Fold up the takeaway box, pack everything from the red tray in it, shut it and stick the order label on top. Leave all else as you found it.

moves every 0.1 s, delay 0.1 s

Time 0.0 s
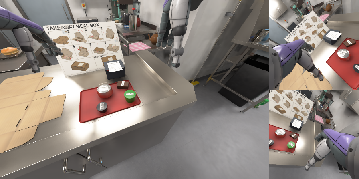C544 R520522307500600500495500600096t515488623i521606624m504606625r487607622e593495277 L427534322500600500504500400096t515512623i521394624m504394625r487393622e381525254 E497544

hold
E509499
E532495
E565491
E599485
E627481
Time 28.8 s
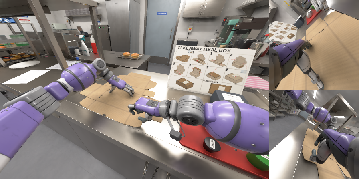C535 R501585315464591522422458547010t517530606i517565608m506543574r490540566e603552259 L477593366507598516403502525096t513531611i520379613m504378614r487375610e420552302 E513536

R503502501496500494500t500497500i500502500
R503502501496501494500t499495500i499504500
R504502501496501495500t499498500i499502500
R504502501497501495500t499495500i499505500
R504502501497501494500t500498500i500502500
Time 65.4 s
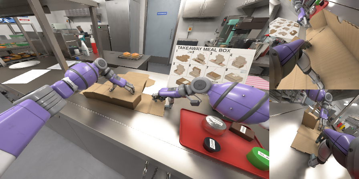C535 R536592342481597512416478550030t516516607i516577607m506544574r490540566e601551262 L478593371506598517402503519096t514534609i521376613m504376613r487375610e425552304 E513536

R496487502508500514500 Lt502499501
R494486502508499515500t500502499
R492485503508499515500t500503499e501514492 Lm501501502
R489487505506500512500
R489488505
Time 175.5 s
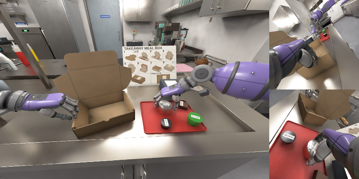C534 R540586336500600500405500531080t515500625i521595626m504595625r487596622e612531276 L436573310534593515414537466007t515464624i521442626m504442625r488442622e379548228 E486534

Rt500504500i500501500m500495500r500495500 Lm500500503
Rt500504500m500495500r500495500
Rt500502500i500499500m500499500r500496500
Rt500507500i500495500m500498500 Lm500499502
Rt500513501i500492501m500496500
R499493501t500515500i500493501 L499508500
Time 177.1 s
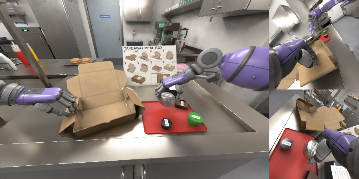C534 R540572335500600500405500531072t515505625i521592626m504592626r488587622e613528275 L436567309533593513413536466008t515465624i521442625m504442625r488442622e379545228 E486534

R500533500t502534495i499481500m500488499 L500474500
R501535500t504547489i499473498m500484498 L501478500
R500527500t502536495i499479500m501488499e501503501 L501491500
R500515500t500511500i500493501m501496500
Rt500498500i500501500m501500500r500501500
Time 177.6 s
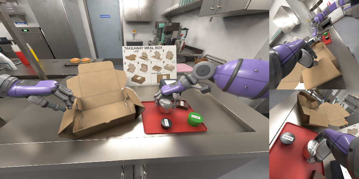C534 R541584335500600500405500531070t515507625i521592625m503591625r488587622e613530276 L436560309533593513413535466008t515465624i521442625m504442625r488442622e379543230 E486534

Rt500498500i500501500m500501500r500502500
Rt500497500i500502500m500502500r500503500
Rt500498500i500502500m500502500r500503500
Rt500494500i499505500m500505500r500507500
Rt500489499i499506500m500510500r500511500
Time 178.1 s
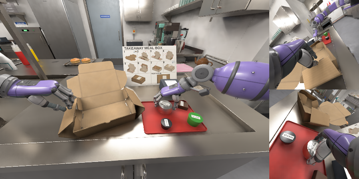C534 R541586336500600500405500531078t515502625i521596626m503594625r487591622e613530276 L436560309533593513413536466008t515465624i521442625m504442625r488442622e379543230 E486534

Rt500490499i500506500m500508500r500510500
Rr500508500
Ri500501500
hold
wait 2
R500478500
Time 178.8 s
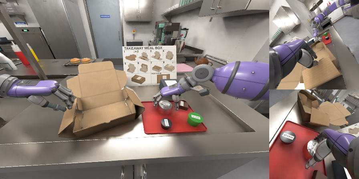C534 R541586336500600500405500531096t515491624i521603625m503603625r487604622e613530276 L436560309533593513413536466008t515465624i521442625m504442625r488442622e379543230 E486534

R497458500t500505501i500499500m501498500r500498500
R485452499500501500500t500511501i500493500m501492500r500492500
R471461498500502500500t500513500i500488500m500488500r500489500
R459467498500502500500t500511500i500489500m500488500r500489500e482480520
R455472497500502500500t500510500i500489500m500488500r500489500
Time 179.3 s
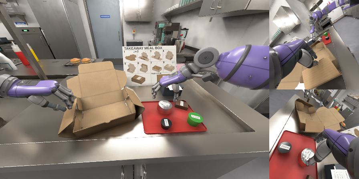C534 R535569335500600500405500532079t515501625i521595626m504596625r487596622e610526278 L436560309533593513413536466008t515465624i521442625m504442625r488442622e379543230 E486534

R453474496500502500500t500512500i500489500m500488500r500489500
R452479496500502501500t500505500i500489500m500489500r500489500
R449489494500502501500t500503500i500496500m500495500r500495500
R448499492500502500500t500502500i500497500m500497500r500495500e468484522
R446504490i500498500e464484522
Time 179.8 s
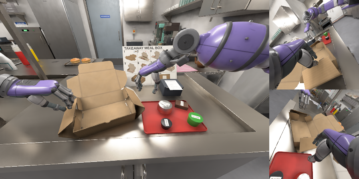C534 R511557333500600500407500536051t515513625i521579626m504578626r487580622e598517290 L436560309533593513413536466008t515465624i521442625m504442625r488442622e379543230 E486534

R447505491500501501500t500500499i500499500e463486520 L500500501499500501500t500503500i500497500m500497500r500496500
R445506490500501501500t500506499i500495499m500497499 L506500509497499507500t500509500i500491500m500491500r500491500
R448506491t500502500i500499500m500499500 L511499518494499514500r500491500
R454511492501501501500t500505500i500498500m500499500 L515498523493499518500
R463520494t500499500i500502500m500501500 L515499523492498519500
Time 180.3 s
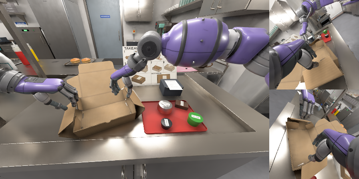C534 R483560329500600500407501538043t515518624i521575625m504576625r487577622e577510301 L438560313524597509410526464022t515471624i521435625m504435625r488434622e381542237 E486534

R478535496500501500500e479506509 L516499523492498519500
R492547499 L515500522493498519500
R500555500 L514503523493499519500e527480539
R501553501 L511508522493499518500e528481535
R501542500 L508513521492499518500
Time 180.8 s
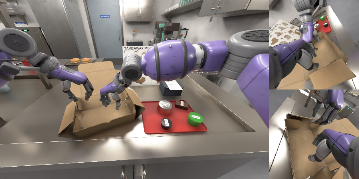C534 R472576327501600499408501539045t515517624i521577625m504577625r487577622e567515306 L444560323494600497409494460025t515473624i521433625m504433625r487432622e392533258 E486534

R500528500 L506519519493500518500
R500513500 L503526512496500512500
L501529504
L499522500500500500500
R501505500500500500500t500500501
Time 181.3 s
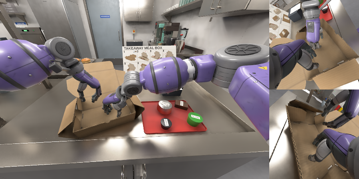C534 R472590327500600500408500539045t515517624i521576625m504577625r487577622e566521308 L446571331468594486414465462025t515473624i521433625m504433625r487432622e403531269 E486534

Rm500501501
Ri501502501
Ri500501500
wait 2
L499500502
Ri500499500
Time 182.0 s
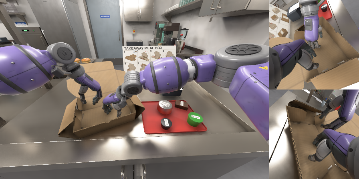C534 R472590327500600500408500539045t515517624i521577625m504577625r487577622e566521308 L446573331469594486414466462025t515473624i521433625m504433625r487432622e403533269 E486534

Rt500499500 L500500501
hold
hold
L491501497
Rm500501499 L482501493
L477500491
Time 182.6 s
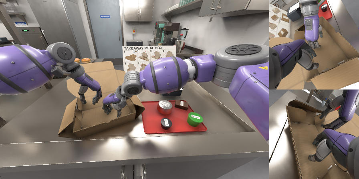C534 R472590327500600500408500539045t515517624i521576625m504577625r487577622e566521308 L445573331469594486414466462025t515473624i521433625m504433625r487432622e402533269 E486534

L477500491
Rm500500501 L477501491e487498487
L479501493t500498500i500502500m500502500r500502500
L484503500t500495499
Ri501501500 L490506509t501490498i500505499m500503499
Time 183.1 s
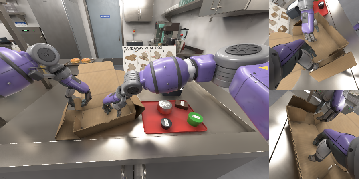C534 R472590327500600500408500539045t515517624i521576625m504577625r487577622e566521308 L433573326469594486414466462024t515473624i521434625m504433625r488433622e395533262 E486534

Ri500501500m500499500 L494509514t500501500i501500500m500501500
Rt500500501 L495509514i500499500
L497506509m500499501
Lm500499500
hold
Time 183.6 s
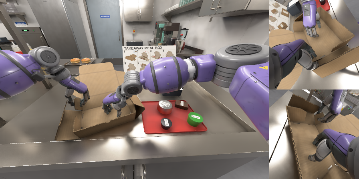C534 R472590327500600500408500539045t515517624i521577625m504577625r487577622e566521308 L430576331469594486414466462020t515471624i521435625m504435625r488434622e397534264 E486534

Rt500499500 Lt500498501i500502501m500502500r500502500
L499500501t500497500i500501500m500501500
Lt501491498i500504499m500503499r500502500
Lt500499500i500501500m500501500
Lt499499500i500502500m500502500r500503500
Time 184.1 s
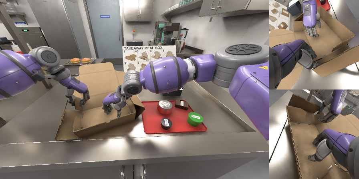C534 R472590327500600500408500539045t515517625i521577625m504576625r487577622e566521308 L430576331469594486414466462014t516466623i521438625m504437625r488436622e397534264 E486534

Rm500501500 L500500501t499500500i501500500m500500501
Lt500493498i500504499m500502499
L499500501t501487496i500507498m500504498
Lt501489497r500502500
Lt501492497i500505498m500503499
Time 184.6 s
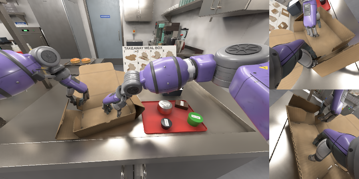C534 R472590327500600500408500539045t515517625i521577625m504577625r487577622e566521308 L429576331469594486414466462006t516461622i521442624m504439624r488439622e398534264 E486534

L500500501t501493497i499505498r500504500
Lt501493497i499506498m500503499
L499500502r500503499
Lt501493498r500503499
Rt500498500 Lt501492498
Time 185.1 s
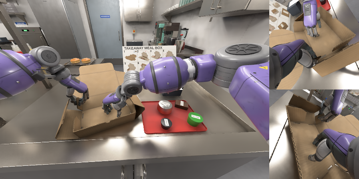C534 R472590327500600500408500539045t515517624i521577625m504577625r487577622e566521308 L429576332469594486414466462001t516459621i520443624m504441624r487442622e398534264 E486534

Lm500502500
Lt501491497m500503500
Li500506498
Li500507498m500504499
Ri500499500 L500501499501500501500t501489496r501503499
L503503493507500503500t501488495i500508497
L507506485513500506500t501487495m500505498
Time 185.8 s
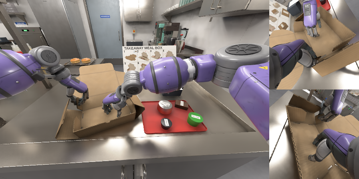C534 R472590327500600500408500539045t515517624i521577625m504577625r487577622e566521308 L429576332468594488414466462001t515459622i521444624m504442625r487442622e398534264 E486534

Rm500499500 L508510481516500507500
L508513480516500507500
Ri501500501 L508516482517500507500
L507518483516499507500e486505477
Rm500501500 L506520485516499506500
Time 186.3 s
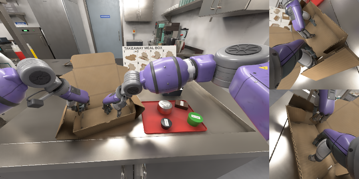C534 R472590327500600500408500539045t515517624i521576626m504576625r487577622e566521308 L433580324457589515418469452000t515459622i521444624m503443624r488444621e388537252 E486534

Ri500501500 L505520487515500506500
L503515492509500504500t502486494i499507498m501503499
L501508497503500501500
hold
hold
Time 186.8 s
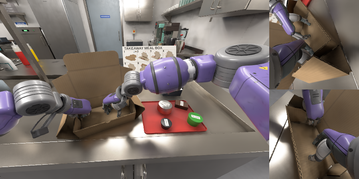C534 R472590327499600500408499539045t515517624i521576626m504577625r487577622e566521308 L435585320451582531420472446000t515459622i520444624m504443624r488444621e384540245 E486534

Lt503481492i500510496m500505499
Lt505469483i499518492m500509497r500503499
L499504500t506464478i499521489m500510495
R501502500i500501499 L499505500t506464477i501522489m501511494r500503499
R501483500t500498501 Li502522489m501512494r500503499
R501461500t500495501i500504500m500503500r500503500e507479494 L498504500
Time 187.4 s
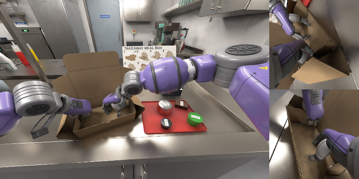C534 R472590327500600500408500539045t515517624i521577625m504577625r487577622e566521308 L435586320452582531420473447000t515457622i520445624m504444624r488445621e384540245 E486534

R503445500501496503500t500491500i500509500m500508500r500509500e513476491 Lm501511495
R506444498501491505500t500490499i500511500m500511500r500512500e519483490
R508444498502488506500i500508500m500509500e521489490
R509448498502488507500t500499500i500501500m500501500r500501500e520495491
R513464503502487509500t500496500i500503500m500504500r500504500
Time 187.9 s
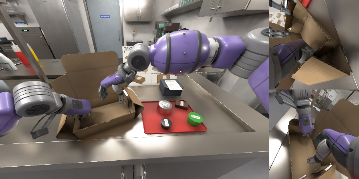C534 R474566326494600502405494529067t515506624i521588625m504588625r487589622e573513304 L435586320452582531420473447000t516457622i521445624m504445624r488446620e384540244 E486534

R519484508502486511500t500491500i500509500m500509500r500509500
R523498513502486513500
R523502514502486513500
R523503515502487513500
R523503514503486513500
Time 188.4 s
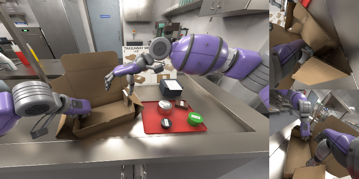C534 R483556330474596502404474506085t515497624i521597625m504597625r487597622e586523300 L435586320452582531420473447000t516457622i521445624m504445624r488446620e384540244 E486534

R524504515503486514500
R523504514503486513500e507523496
R523504514502486513500e502521498
R522503514503486513500e498520500
R520508514502486514500e494525501
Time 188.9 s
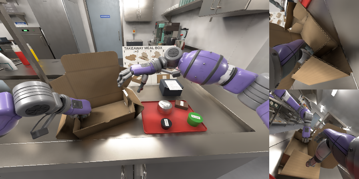C534 R494557337452587498414452481086t515496624i521597625m504597625r487598622e591537298 L435586320452582531420473447000t516457622i521445624m504445624r488446620e384540244 E486534

R517516512501488514500e490529503
R512533507499490514500e487540501 Lt504464477r500500501
R507545503497493513500e485546497
R503535500497496508500e489533497
Re495513499 Lr500503499
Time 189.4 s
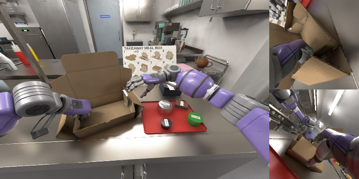C534 R502570341431571486436431466086t515496624i521597625m504597625r487598622e586555297 L435586320452582531420473447000t516457622i521445624m504445624r488446621e384540244 E486534

hold
hold
hold
hold
R492506500499499500500
R484509499499498501500e485513503
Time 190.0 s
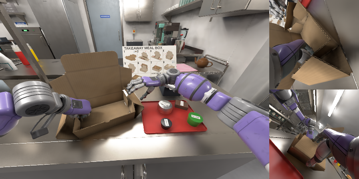C534 R502571341431571485437431466086t515496624i521597625m504597625r487598622e585558297 L435586320452582531420473447000t516457622i521445624m504445624r487446621e384540244 E486534

R481504497e484515502
R483496495500499500500t500502500i500497500m500498500r500498500e488511501
R487492496501500498500t500506501i500496501r500493500
R488494496500500495500t500513501i500493501m500497500
R489496497500500492500t501523501i500488501m500494500
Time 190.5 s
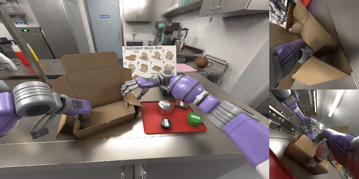C534 R494572339431571483437431465083t515498624i521595625m504596625r487595622e579563298 L435586320452582531420473447000t516457622i521445624m504445624r487446621e384540244 E486534

R489498498500500491500t501526500i500487501m500493500
R490499498500500488500t502530497i499485500m500492500
R490501498501500487500t501515498i499494500m500497500 Lt503464477m500509496r501505498
R490501498501500485500t499482499i500508499r500497500
R490502498502499485500t498483499i501501499m500491500r500488500
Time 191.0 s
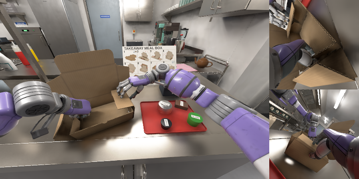C534 R490571338443581483427442465042t516525625i520577626m504587625r487591622e577557302 L435586320452582531420473446000t517458622i521444624m504446623r488448621e384540244 E486534

R491503498502499484500t498481498i501504499m500497500r500494500
R493504498503500484500t499494499i500502499m499500500r500499500
R495502499502500489500t500499500i500504500m500503500
Rm500503500
R500502501t501503500
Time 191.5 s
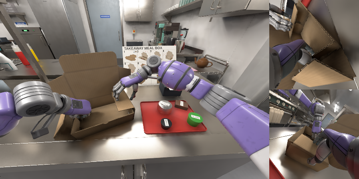C534 R487573337467593486414464463063t514506624i521583625m504583625r487584622e572550306 L435586320452582531420473447000t516457622i521445624m503446624r488449620e384540245 E486534

Rt500502501
Rt500501501i500501500m500502501
R497501498501500498500m500502501
R494502496502501495500i500499500m500501501
R494507496504501490500i500499500e496489504
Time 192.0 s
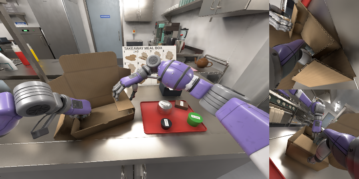C534 R487573337468594486414465462062t515509625i521585626m504585625r487585622e571550306 L435586320452582531420473447000t516457622i521445624m503446624r488449620e384540245 E486534

R495512497506500485500t500502500i500498500m500498501r500498500
R497514499507500485500t500506500i500497500m500498500
R500516500506500486500t501520498i500489499m500492499r500496500
R501515501505500488500t503535492i499479497m500487498
R500512501504500491500t503536490i499479497m500488498r500495500
